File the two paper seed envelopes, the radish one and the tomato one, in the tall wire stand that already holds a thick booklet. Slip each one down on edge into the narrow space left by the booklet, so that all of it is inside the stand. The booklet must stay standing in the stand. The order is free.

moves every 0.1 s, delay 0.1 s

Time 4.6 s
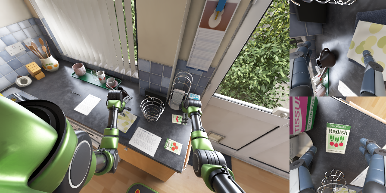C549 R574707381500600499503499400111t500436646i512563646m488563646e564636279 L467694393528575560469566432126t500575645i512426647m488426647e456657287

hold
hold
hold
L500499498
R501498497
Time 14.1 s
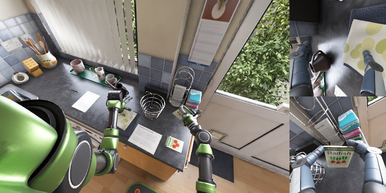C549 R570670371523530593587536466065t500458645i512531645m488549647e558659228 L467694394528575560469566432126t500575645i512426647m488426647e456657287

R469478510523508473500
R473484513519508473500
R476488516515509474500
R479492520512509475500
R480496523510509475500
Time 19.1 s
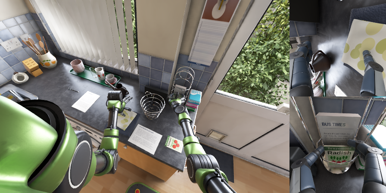C549 R567685413542533585591488460070t500455645i512533645m488552647e558639276 L467694393528575560469566432126t500575645i512426647m488426647e456657286

Ri500515501m500503500
Rm500500499
Rm500499499
Rm500498500
Rt500498500m500497500
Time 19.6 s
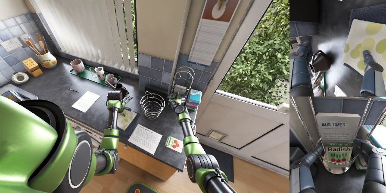C549 R568685414542533585591488460082t500451645i512547646m488553646e558639276 L467694393528575560469566432126t500575645i512426647m488426647e456657286

R501498498m500495500
hold
hold
R500497495
R497495490
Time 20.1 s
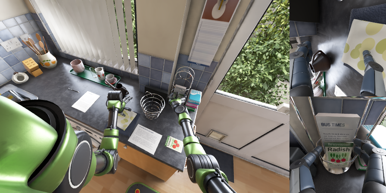C549 R568685413542533585591488460081t500450645i512548646m488549646e558640276 L467694393528575560469566432126t500575645i512426647m488426647e456657286

R494493483
R492489478t500501500
R492487474
R493486474
R495489479
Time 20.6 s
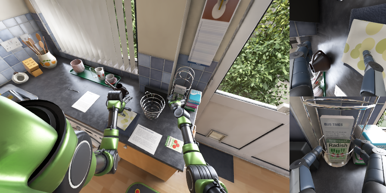C549 R564681405541533585591488460080t500451645i512548646m488549646e557647265 L467694393528575560469566432126t500575645i512426647m488426647e456657287

R497493488
hold
hold
hold
hold
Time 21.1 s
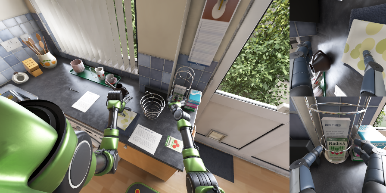C549 R564679402542533585591488460080t500451645i512548646m488549646e556649261 L467694393528575560469566432126t500575645i512426647m488426647e456657287

R499496486497500501500t500492500i500509500m500508500
R498493472493500504500t500484500i500517500m500516500
R497493455488501507500t500476500i500524500m500523500
R497496443483502510500t500483501i500515501m500515501
R495506437477503512500t500489500i500511500m500511500
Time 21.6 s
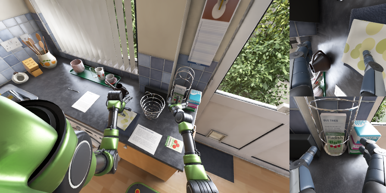C549 R562678389539546580592490461124t500429646i512570647m488570647e556653251 L467694393528575560469566432126t500575645i512426647m488426647e456657286

R494515436474503514500
R492523437471503515500t500498499
R491527438470503515500
R491528439470503516500
R491529439470503516500
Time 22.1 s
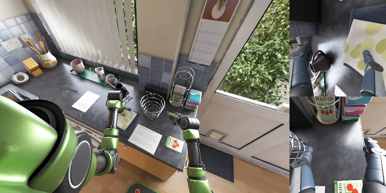C549 R558688362528581551592494461126t500425645i512574647m488574647e557657241 L467694393528575560469566432126t500575645i512426647m488426647e456657287

R492529440471503516500
R492530442471502515500
R492531445473502514500
R492530451476502513500
R494526460481502511500
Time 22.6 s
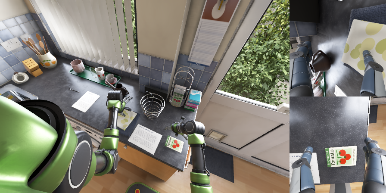C549 R554702337509599513591497459126t500425645i512574647m488574647e558658236 L467694393528575560469566432126t500575645i512426647m488426647e456657287

R496521470485501508500
R498513482
R499505491496500502500
hold
hold
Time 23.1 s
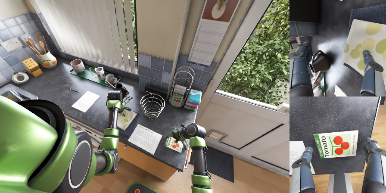C549 R553708328502600500591499459126t500425645i512574647m488574647e558658235 L467694393528575560469566432126t500575645i512426647m488426647e456657287

hold
R499505499t500505500i500496500m500496500
R497510498500501501500i500490500m500490500
R497510497t500505500
Rt500505500i500497499m500497499
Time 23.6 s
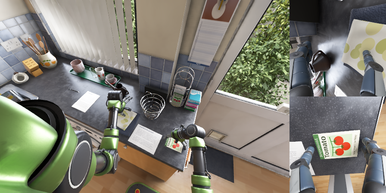C549 R552710328501600500591499458119t500430645i512565647m488565647e558658235 L467694393528575560469566432126t500575645i512426647m488426647e456657287

R500501498500500500500t500505500i500498499m500498499
R502501498t500504501i500498500m500498500
R509500495500497500500t500508502i500493501m500493501
R519500492500495500500t500513503i500490502m500490502
R531501486500492500500t500511502i500492501m500492501
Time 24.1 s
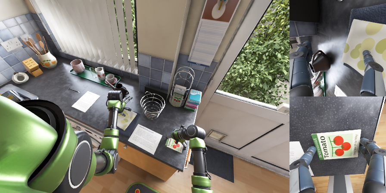C549 R555711327501600500592499460110t500435646i512562647m488562647e559658235 L467694393528575560469566432126t500575645i512426647m488426647e457657287

R540501483500490500500t500505501i500496501m500496501
R539501483500490500500
R533501485499491500500
R520501490t500504501i500497501m500497501
Ri500498500m500498500
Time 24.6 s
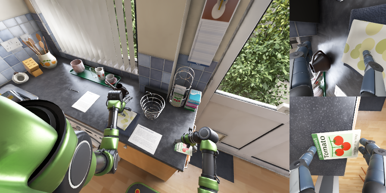C549 R569711321500600500596500472110t500435646i512562647m488562647e561658234 L467694394528575560469566432126t500575645i512426647m488426647e456657287

R503500497500499499500
R501500498m500497500
hold
Rt500503501m500498501
R500499499t500501500i500499500m500499500
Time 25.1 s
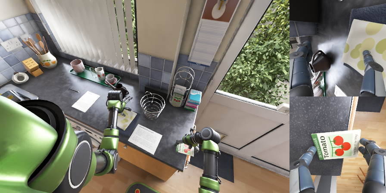C549 R569711321501600500596499473111t500434646i512562647m488562647e561658234 L467694393528575560469566432126t500575645i512426647m488426647e456657287

R500497499t500499500i500501500m500501500
R501491499500501500500t500498500i500502500m500502500
R501487499500503501500t500496500i500504500m500504500
R504488498499511502500t500498500i500505500m500506500
R507494497498520503500t500499500i500504500
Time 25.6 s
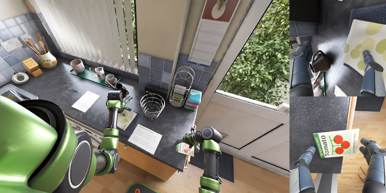C549 R570707321500600499595500469118t500431646i512566647m488566647e561658233 L467694393528575560469566432126t500575645i512426647m488426647e456657287

R510498496497529505500
R511500496497534506500
R512501496497537506500
R512501496498538506500
R513501496498539506500
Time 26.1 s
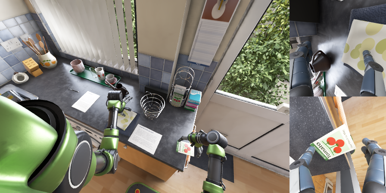C549 R574707320490599497568504427121t500431646i512568646m488569647e560659228 L467694393528575560469566432126t500575645i512426647m488426647e456657287

R513501496498538506500
R513501495497538506500
R512501496497538506500
R511501495497537505500
R511500496498535505500
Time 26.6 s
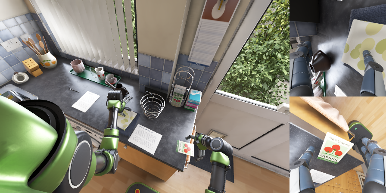C549 R580708318480598501516504401121t500431646i512568646m488569647e558659222 L467694394528575560469566432126t500575645i512426647m488426647e456657287

R509500496498529504500
R507500497499522503500
R504500498499513502500
hold
hold
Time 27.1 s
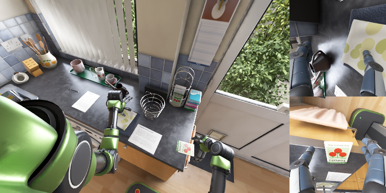C549 R582708318476597506485502401121t500431646i512568646m488569647e557659219 L467694394528575560469566432126t500575645i512426647m488426647e456657287

hold
hold
R499504499t500508500i500491500m500491500
R499508498500499499500t500512500i500488500m500488500
R499511498t500511500i500488500m500488500
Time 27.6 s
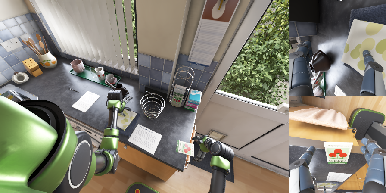C549 R582709318477597505485502401107t500437646i512561647m488562647e556659219 L467694394528575560469566432126t500575645i512426647m488426647e456657287

R499511498t500502500i500498500m500499500
Rt500506501i500495501m500495501
Rt500501500i500498500m500499500
Rt500506500i500494500m500494500
Rt500509500i500493500m500493500
